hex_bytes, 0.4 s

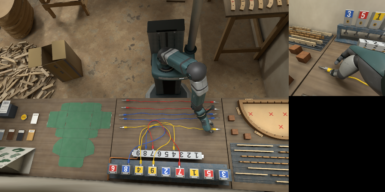R 308 1343 271, 58 81 -5, -12 3 -99, 12, tips 15 28 124, 15 66 125, 7 43 74. Base. Camera 1388, -13 92 37, 99 14 0

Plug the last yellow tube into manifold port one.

7E48089407FB8347DDE1C800800800800800800800800800800800800
